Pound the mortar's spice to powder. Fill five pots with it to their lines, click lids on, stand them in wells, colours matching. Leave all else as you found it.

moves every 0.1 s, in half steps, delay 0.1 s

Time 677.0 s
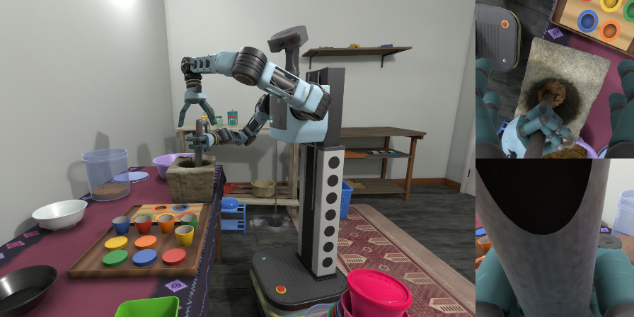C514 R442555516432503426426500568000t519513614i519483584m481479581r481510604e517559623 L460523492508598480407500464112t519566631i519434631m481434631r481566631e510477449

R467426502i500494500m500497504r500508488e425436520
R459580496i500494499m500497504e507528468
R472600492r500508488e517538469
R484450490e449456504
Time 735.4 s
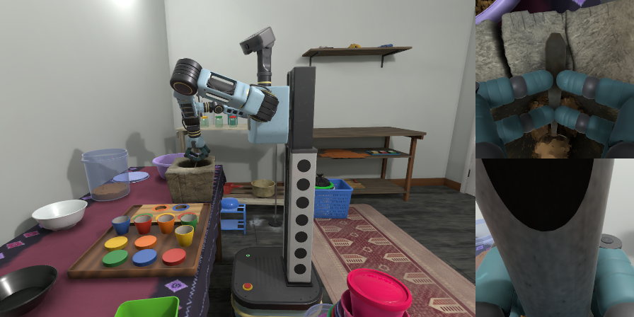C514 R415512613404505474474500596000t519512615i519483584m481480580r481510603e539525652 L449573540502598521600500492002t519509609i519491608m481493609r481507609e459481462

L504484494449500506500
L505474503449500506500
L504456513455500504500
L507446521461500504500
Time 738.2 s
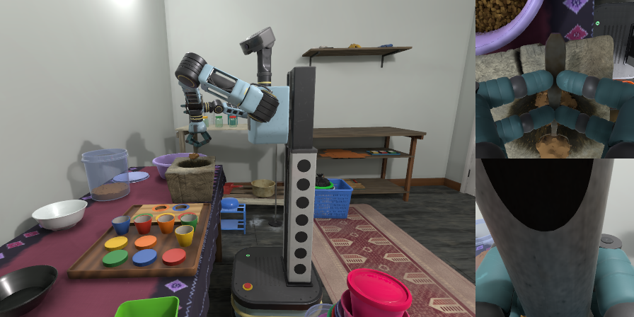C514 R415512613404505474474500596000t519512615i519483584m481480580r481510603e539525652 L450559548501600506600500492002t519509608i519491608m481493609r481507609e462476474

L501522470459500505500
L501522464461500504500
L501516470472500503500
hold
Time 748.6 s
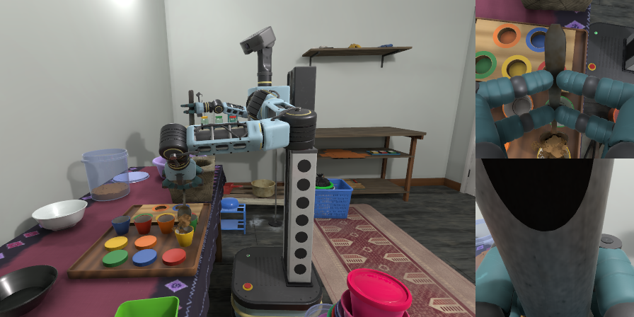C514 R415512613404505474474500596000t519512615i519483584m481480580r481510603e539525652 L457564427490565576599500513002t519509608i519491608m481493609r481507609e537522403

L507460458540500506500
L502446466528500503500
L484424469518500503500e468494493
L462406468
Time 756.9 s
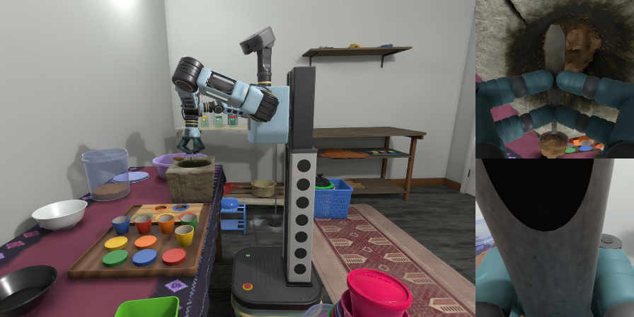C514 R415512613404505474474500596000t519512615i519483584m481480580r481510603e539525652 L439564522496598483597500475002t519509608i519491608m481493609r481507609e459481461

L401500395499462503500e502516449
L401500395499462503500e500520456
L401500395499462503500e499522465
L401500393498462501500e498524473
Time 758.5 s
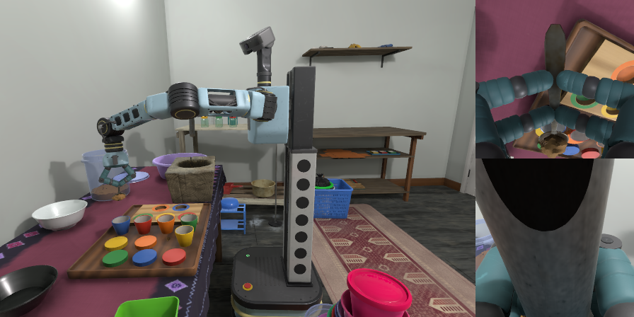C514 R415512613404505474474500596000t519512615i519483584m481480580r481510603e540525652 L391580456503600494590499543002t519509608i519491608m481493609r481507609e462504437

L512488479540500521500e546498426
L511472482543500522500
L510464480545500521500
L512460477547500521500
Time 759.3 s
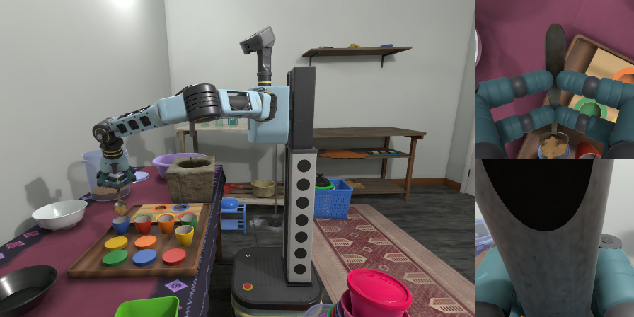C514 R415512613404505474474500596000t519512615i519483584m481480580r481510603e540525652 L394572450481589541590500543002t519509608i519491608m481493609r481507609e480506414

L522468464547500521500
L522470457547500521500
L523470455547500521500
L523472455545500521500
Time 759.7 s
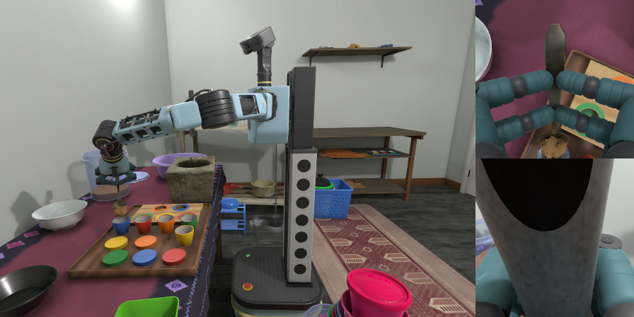C514 R415512613404505474474500596000t519512615i519483584m481480580r481510603e539525652 L396566445471573562590500543002t519509608i519491608m481493609r481507609e489510409

L523470455545500521500
L521458460537500517500
L520444470528500514500
L534422483
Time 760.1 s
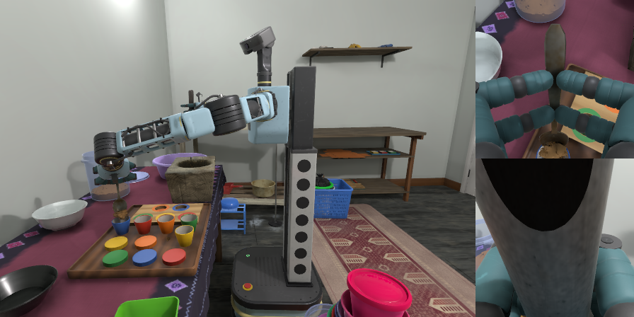C514 R415512613404505474474500596000t519512615i519483584m481480580r481510603e539525652 L399560439464553577590500543002t519509608i519491608m481493609r481507609e494513406

L553406495508500504500
L575402503
L583412509
L566440508
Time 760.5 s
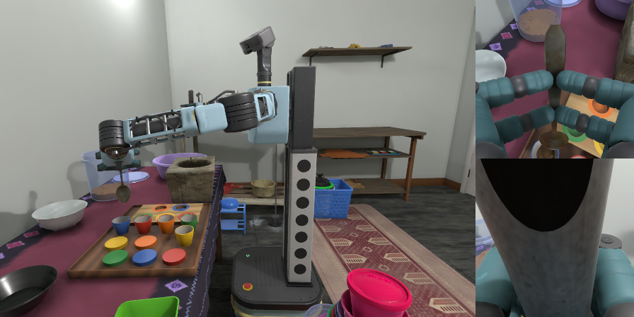C514 R415512613404505474474500596000t519512615i519483584m481480580r481510603e539525652 L408546438462548579590500543002t519509608i519491608m481493609r481507609e507509402

hold
hold
hold
L504498499
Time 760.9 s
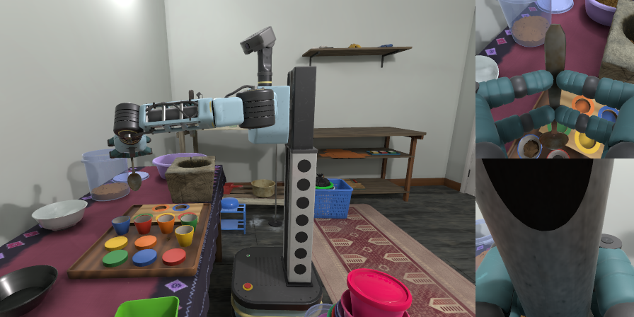C514 R415512613404505474474500596000t519512615i519483584m481480580r481510603e539525652 L414540439462548579590500543002t519509608i519491608m481493609r481507609e511509401

hold
L503486516500502500500
L496466545500504500500
L501456582502510499500
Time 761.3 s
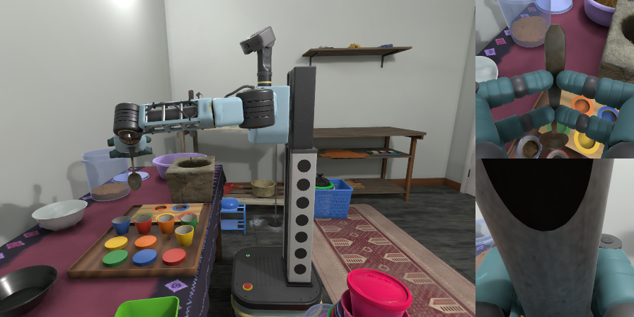C514 R415512613404505474474500596000t519512615i519483584m481480580r481510603e539525652 L414539440463548579590500543002t519509608i519491608m481493609r481507609e511508401

L518460608503516501500
L537474622503522501500
L552484628503526501500
L561492630504530501500
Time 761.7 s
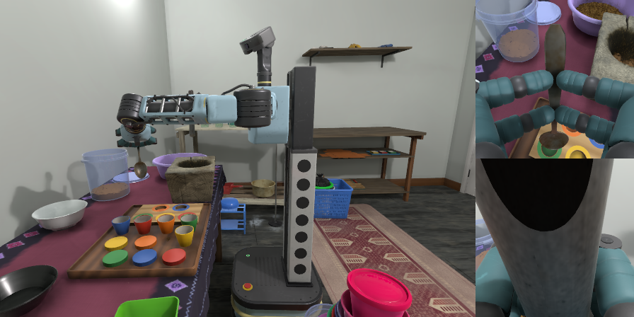C514 R415512613404505474474500596000t519512615i519483584m481480580r481510603e539525652 L416534458470548583594500534002t519509608i519491608m481493609r481507609e509508401

L563494629504532501500
L563494629504532501500
L563494629504532501500
L564496628504532501500
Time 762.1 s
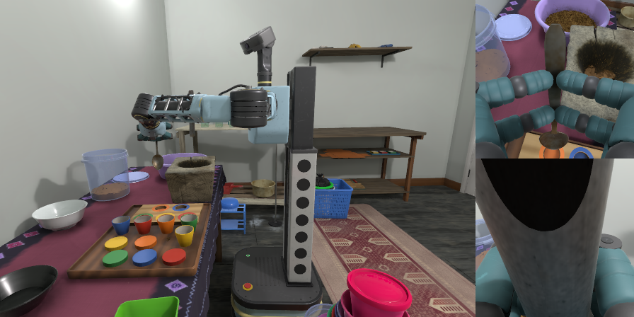C514 R415512613404505474474500596000t519512615i519483584m481480580r481510603e539525652 L426533480484546587598500518002t519509608i519491608m481493609r481507609e505509402

Re493488504 L565496630504532499500e445498518
L565496630504530501500e436496523
L563496629504530501500e428496530
L563496629504530501500e422498538
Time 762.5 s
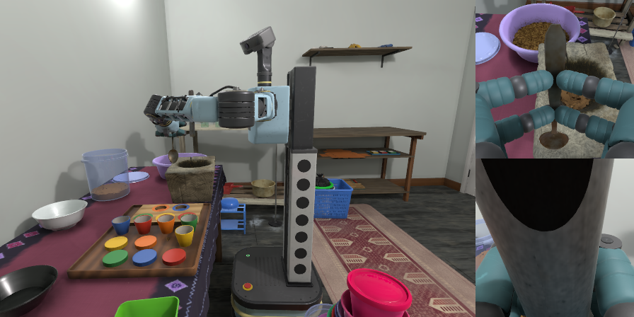C514 R415512613404505474474500596000t519512615i519483584m481480580r481510603e539525652 L436532501500545589600499501002t519509608i519491608m481493609r481507609e495508405

L563496629504532501500
L565496630504532501500
L565496630504530501500
L562510621504530501500
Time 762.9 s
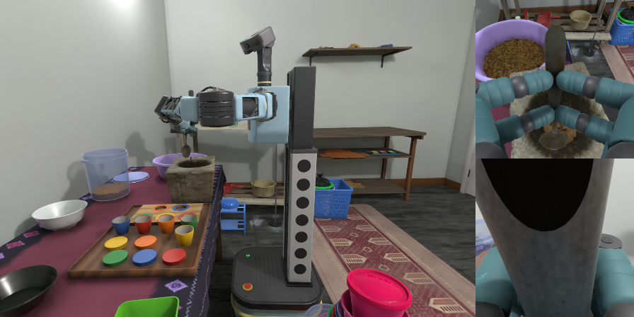C514 R415512613404505474474500596000t519512615i519483584m481480580r481510603e539525652 L446532523516543589598500483002t519509608i519491608m481493609r481507609e481509414

L556534608508528499500e421520574
L542568577512522498500
L524602534515514495500
L508620504513506496500
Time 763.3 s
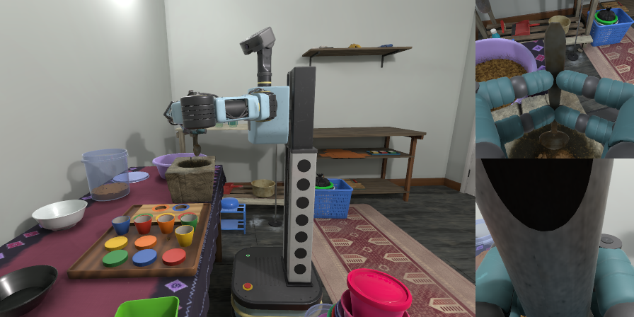C514 R415513613404505474474500596000t519512615i519483584m481480580r481510603e539525652 L454538540529539587595500468002t519509608i519491608m481493609r481507609e471514423

L504626492506502498500
L504612494493500504500e497536516
L506590500476500510500
L506568506464500514500
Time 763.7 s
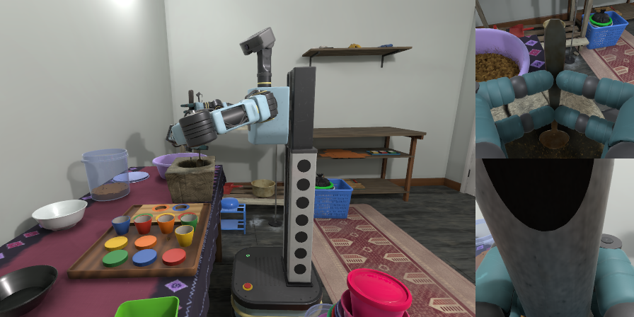C514 R415512613404505474474500596000t519512615i519483584m481480580r481510603e539525652 L454558540531537587594500466002t519509608i519491608m481493609r481507608e471522425

L508552512457500516500
L509542514453500517500
L507538510453500517500
L505534503454500519500
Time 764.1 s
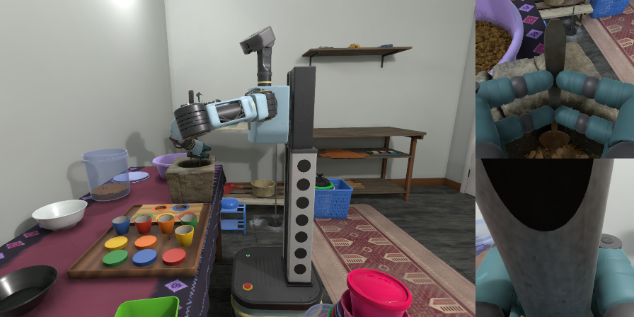C514 R415512613404505474474500596000t519512615i519483584m481480580r481510603e539525652 L455568542528559576594500466002t519509608i519491608m481493608r481507608e464513432

L503528495452500520500e466416564
L501518489452500520500e473408565
L498508486451498518500
L497500484451498518500
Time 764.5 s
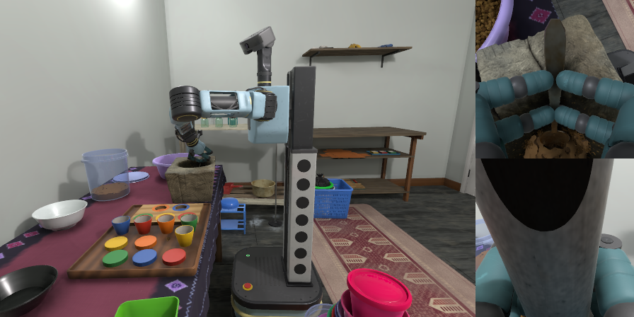C514 R415512613404505474474500596000t519512615i519483584m481480580r481510603e539525652 L455573542520580557594500466002t519509608i519491608m481493609r481507609e460499442

L498494486451498518500
L498494488451500518500
L499492490454500519500
L499492492454500519500
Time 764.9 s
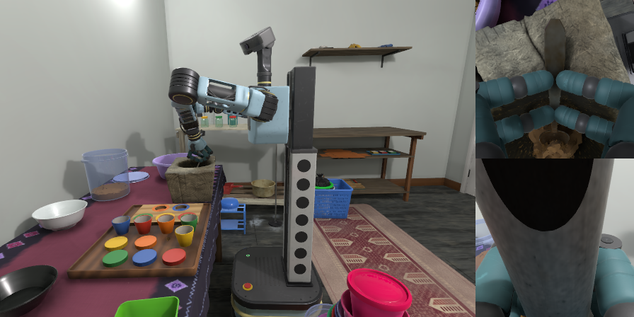C514 R415512613404505474474500596000t519512615i519483584m481480580r481510603e539525652 L454573539512594532594500467002t519509608i519491608m481493609r481507609e458488454

L501492489453500517500
L503486495453500517500e510454596
L504478501453500517500
L508464512455500517500
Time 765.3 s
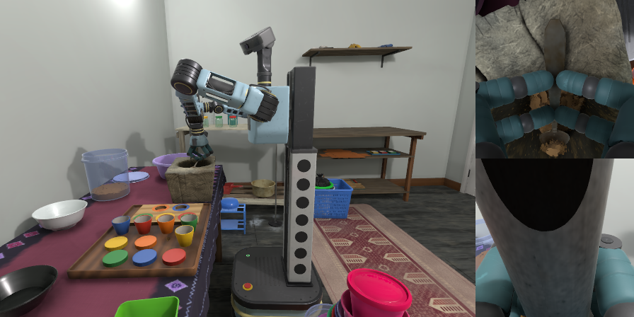C514 R415512613404505474474500596000t519512615i519483584m481480580r481510603e539525652 L453572538502600506594500467002t519509608i519491608m481493609r481507609e460480469

L511448520459500515500
L512448519470500512500
hold
hold
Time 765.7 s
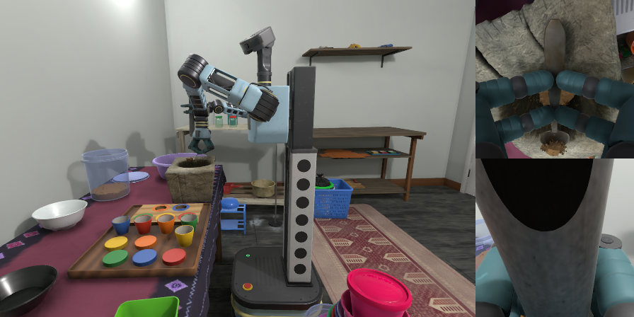C514 R415512613404505474474500596000t519512615i519483584m481480580r481510603e539525652 L454565540494599484594500467002t519509608i519491608m481493609r481507609e463475481

L503494497498500501500
hold
hold
hold
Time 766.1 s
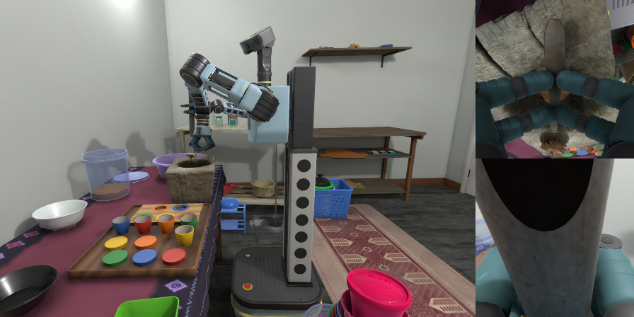C514 R415512613404505474474500596000t519512615i519483584m481480580r481510603e539525652 L454564541494598483594500467002t519509608i519491608m481493609r481507609e463475481

L502484499514496498500
L499470503530492495500
L495460504542488493500
L493458504546488492500e496498417
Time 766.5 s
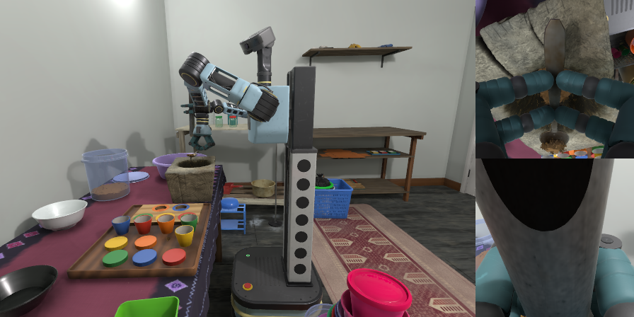C514 R415512613404505474474500596000t519512615i519483584m481480580r481510603e539525652 L454561541496600492595501469002t519509608i519491608m481493609r481507609e462475474

L494456506545486490500e499502418
L494456506545486490500
L494456506545486490500
L496456506545488490500
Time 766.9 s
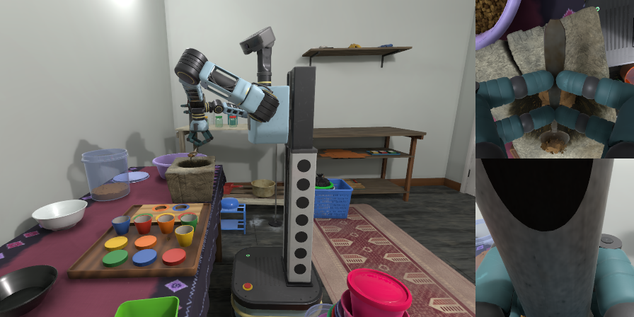C514 R415512613404505474474500596000t519512615i519483584m481480580r481510603e539525652 L453554543501598517597503477002t519509608i519491608m481493609r481507609e463475460

L496458506545488490500
L494458506548488491500
L496460506548488491500
L495464504548488491500e510536432
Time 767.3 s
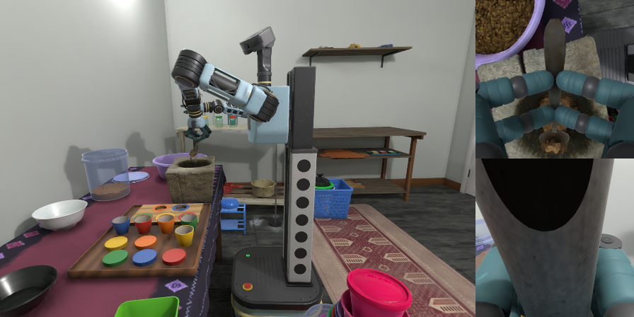C514 R415512613404505474473500596000t519512615i519483584m481480580r481510603e539525652 L451547546504590542599503485002t519509608i519491608m481493609r481507609e463480447

L496470499548490491500e512540433
L498480492548492491500
L500492485548494493500
L500502479548496493500
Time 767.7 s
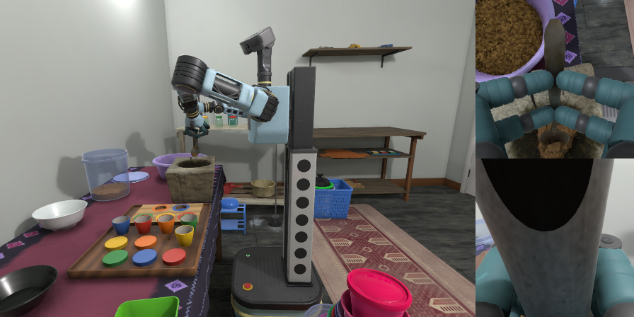C514 R415512613404505474473500596000t519512615i519483584m481480580r481510603e539525652 L450543547505576565600501491002t519509608i519491608m481493609r481507609e466488436

L500510475549498495500
L502516472549500495500
L502522472547500497500
L500532473546500498500
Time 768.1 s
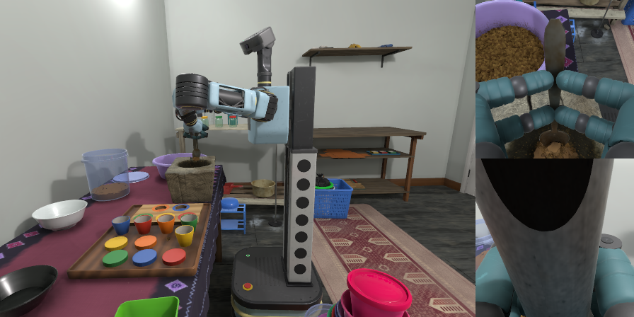C514 R415512613404505474473500596000t519512615i519483584m481480580r481510603e539525652 L450544544507555583600500492002t519509608i519491608m481493609r481507609e470504424

L500556479539498498500
L502580487530498497500
L503592491510500499500
L504590494490500501500e494526513
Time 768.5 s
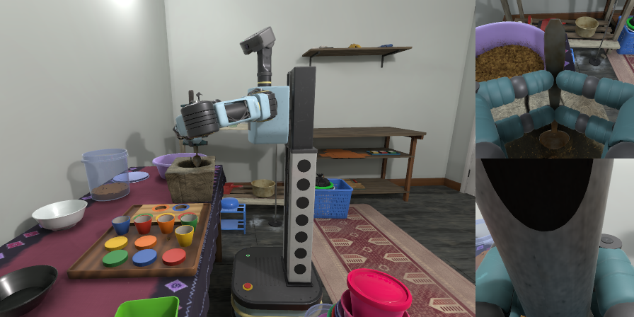C514 R415512613404505474474500596000t519512615i519483584m481480580r481510603e539525652 L449553541507536593600500492002t519509608i519491608m481493609r481507609e475522420

L506574500472500503500e467472529
L505556509461500504500e448428542
L504544513455500504500
L504538513453500505500
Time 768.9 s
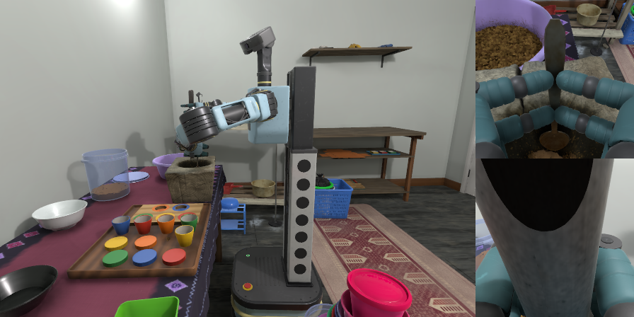C514 R415512613404505474474500596000t519512615i519483584m481480580r481510603e539525652 L450565542507549587600500492002t519509608i519491608m481493608r481507608e469514426

L502536508451500505500
L503532501451500505500
L501524491451500505500
L500516485451500505500
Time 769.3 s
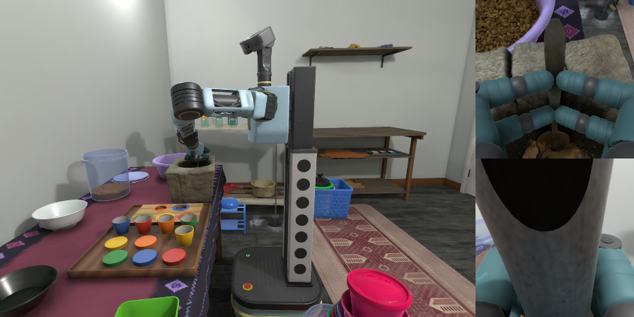C514 R415512613404505474474500596000t519512615i519483584m481480580r481510603e539525652 L450572543506571570600500492002t519509608i519491608m481493608r481507608e461498439

L499506484451498505500e489422577
L501498485451498505500e494428578
L502494487451500505500e497436577
L502492487451500505500e500448578
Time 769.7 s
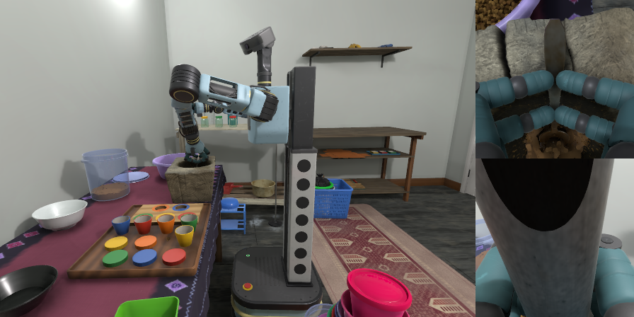C514 R415512613404505474474500596000t519512615i519483584m481480580r481510603e539525652 L450574541504588548600500492001t519509608i519491608m481493609r481507609e460486450

L503492489451500505500e500458580
L503492489451500505500e501466582
L503490491451500505500e504472583
L502486493451500505500e506478584
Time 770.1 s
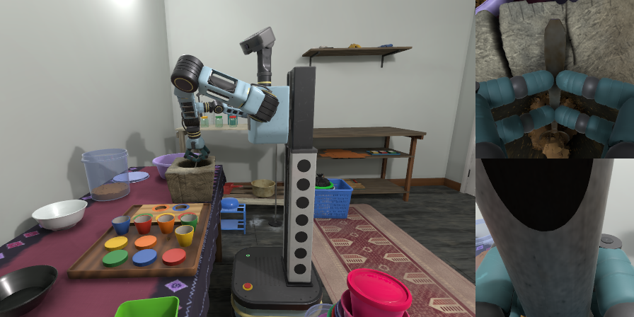C514 R415512613404505474474500596000t519512615i519483584m481480580r481510603e539525652 L449573538502598522600500492001t519509608i519491608m481493609r481507609e460479463

L502478499451500505500e510482589
L504470507453500505500e513486592
L506456517457500503500e517486587
L507446521465500503500e520488575
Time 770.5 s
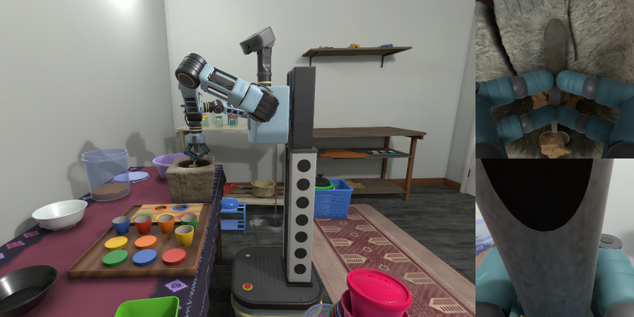C514 R415512613404505474474500596000t519512615i519483584m481480580r481510603e539525652 L449570538500600495600500492001t519509608i519491608m481493609r481507609e462476477

L507456517478500503500
L506474506488500502500
L504490499
L503496497
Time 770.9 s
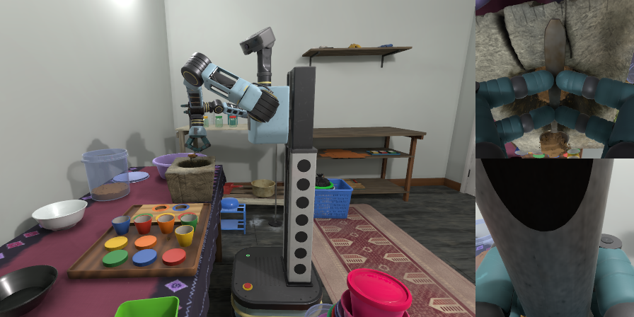C514 R415512613404505474474500596000t519512615i519483584m481480580r481510603e539525652 L450564541498598482600500492001t519509608i519491608m481493609r481507609e464474483

hold
hold
hold
L484500463500496500500
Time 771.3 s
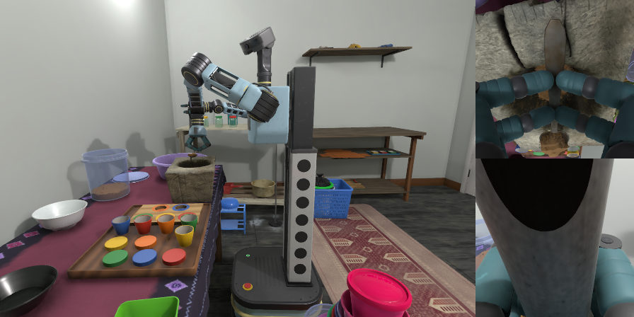C514 R415512613404505474474500596000t519512615i519483584m481480580r481510603e539525652 L450564541499598481600500492001t519509608i519491608m481493609r481507609e464475484

L465500429500490500500
L446500398500486500500
L437500382500484500500e494494416
L435500376500482500500e498496415
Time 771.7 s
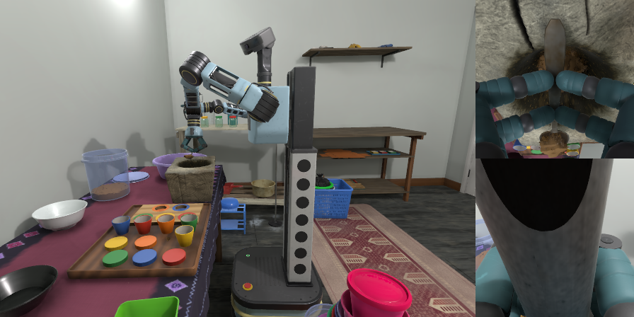C514 R415512613404505474473500596000t519512615i519483584m481480580r481510603e539525652 L443564530500598482600500497001t519509608i519491608m481493609r481507609e463474472

L435500376500482500500e496508409
L435500378500482500500e494526403
L435502376499482503500e495540399
L434502374498482501500e498550402
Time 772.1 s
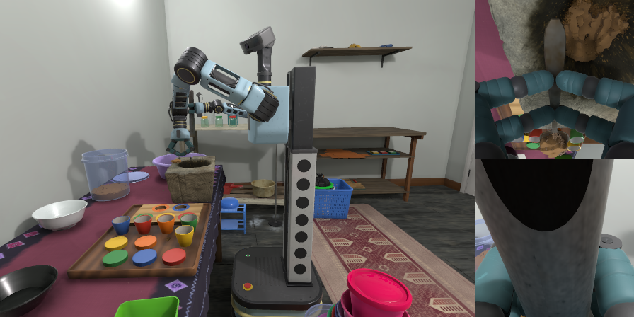C514 R415512613404505474474500596000t519512615i519483584m481480580r481510603e539525652 L432564510502598482600499507001t519509608i519491608m481493609r481507609e462477456

L434502374498482501500e504550408
L434504374498482501500e507552418
L436508373499484503500e512550425
L444518373501484502500e515550430
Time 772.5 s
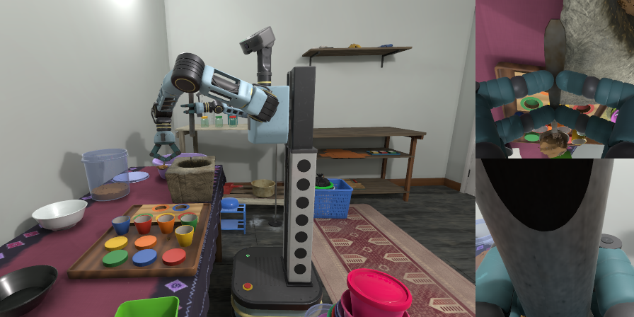C514 R415512613404505474473500596000t519512615i519483584m481480580r481510603e540525652 L421565490504598483598499518001t519509608i519491608m481493609r481507609e464485441

L455530372503486503500e520554431
L470548373507488502500
L486564378509492503500
L502572394512494505500
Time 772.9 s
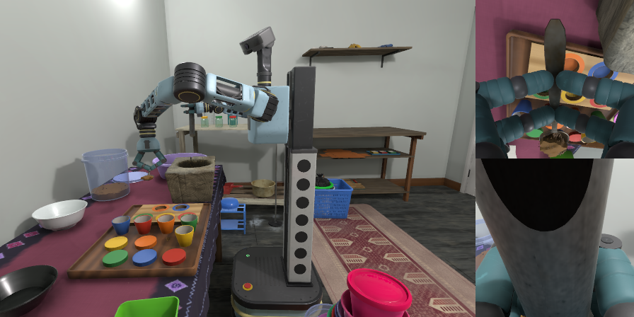C514 R415512613404505474474500596000t519512615i519483584m481480580r481510603e539525652 L413571470505599486597499525001t519508608i519491608m481493609r481507609e468493429

L510568415514498506500e542552436
L512544439524498509500
L512518458533500510500
L508494474542500512500
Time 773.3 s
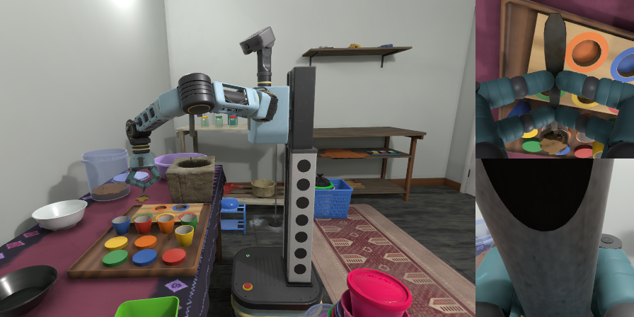C514 R415512613404505474474500596000t519512615i519483584m481480580r481510603e540525652 L414581457501600496596500527000t519508608i519492608m481493609r481507609e476501418

L508480480544500513500
L507472481547500514500
L508466479547500514500
L507464477548500512500
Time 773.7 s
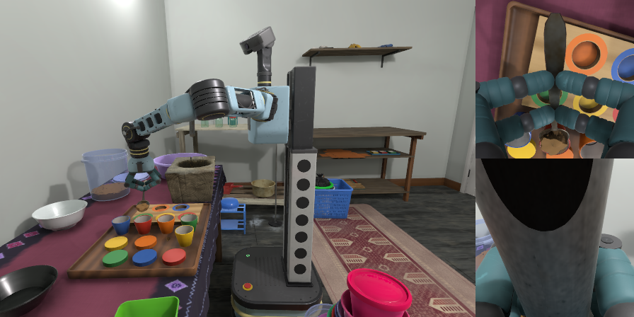C514 R415512613404505474474500596000t519512615i519483584m481480580r481510603e539525652 L415578454494598521596500526000t519508608i519492608m481493609r481507609e487504410

L509462476548500512500
L508464474548500512500
L510464472547500514500
L512466467547500514500
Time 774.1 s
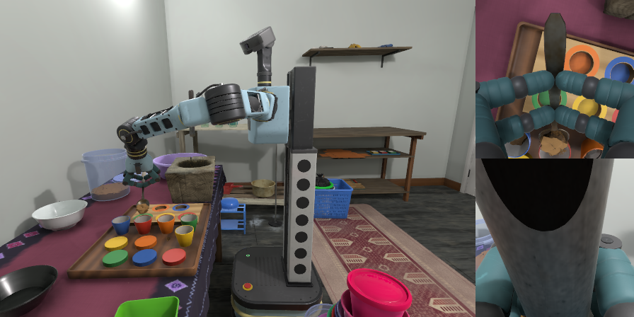C514 R415512613404505474474500596000t519512615i519483584m481480580r481510603e539525652 L416572451488588546596499526000t519508608i519492608m481493609r481507609e496507405

L512470460546498512500
L513472456548498512500
L515474455548500512500
L515474455549500514500
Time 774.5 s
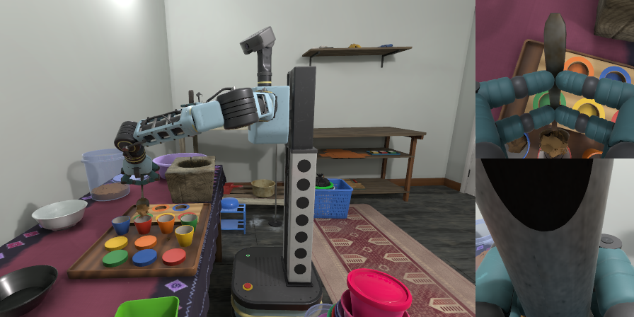C514 R415512613404505474474500596000t519512615i519483584m481480580r481510603e539525652 L417567446482571568596499527000t519508608i519492608m481493609r481507609e502509403

L515472455545500515500
L513458462535500512500
L514442470526500508500
L532420481
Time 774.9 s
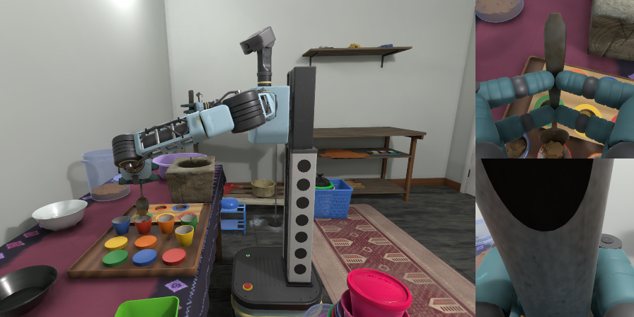C514 R415512613404505474474500596000t519512615i519483584m481480580r481510603e539525652 L419561440477552582596500527000t519508608i519492608m481493609r481507609e505510402

L553406487
L575404493
L583416496e586504493
L565444498e563506499
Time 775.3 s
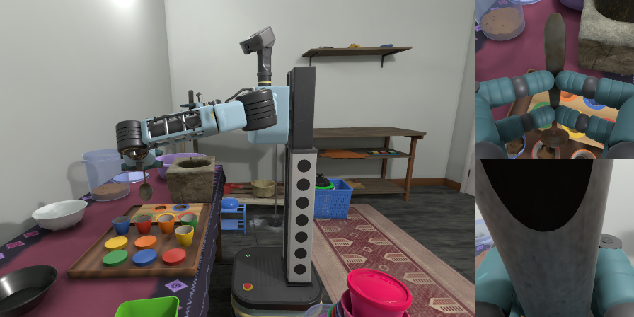C514 R415512613404505474474500596000t519512615i519483584m481480580r481510603e539525652 L427546438476548584596501527000t519508608i519492608m481493609r481507609e518509400

Le532508500
L515490500
hold
hold
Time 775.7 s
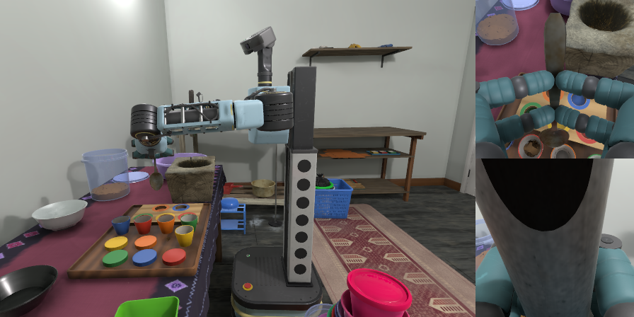C514 R415512613404505474474500596000t519512615i519483584m481480580r481510603e539525652 L433541438476548584596500527000t519508608i519492608m481493609r481507609e522510400

hold
L514484510494514500500
L523470520487528500500
L531460530482538502500
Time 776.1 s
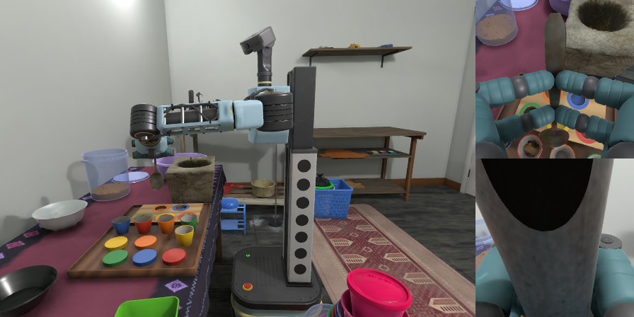C514 R415512613404505474474500596000t519512615i519483584m481480580r481510603e539525652 L434540438480550584597501523000t519508608i519492608m481493609r481507609e521510400

L534458533482542502500
L536458533479542500500
L536456533479542500500
L536456533479542500500
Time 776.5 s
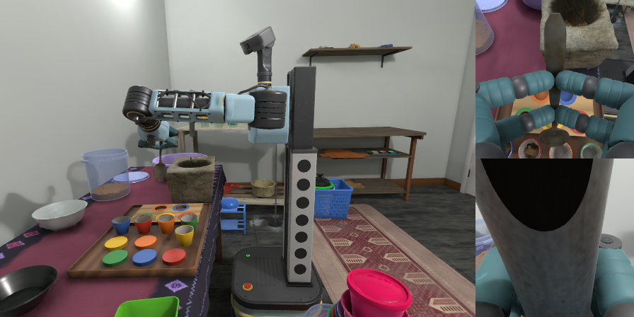C514 R415512613404505474474500596000t519512615i519483584m481480580r481510603e539525652 L439534444498559581600502500000t519508608i519492608m481493609r481507609e516508400

L536456533479542500500
L536458533479542500500
L533460531482542502500
L524472524487530500500
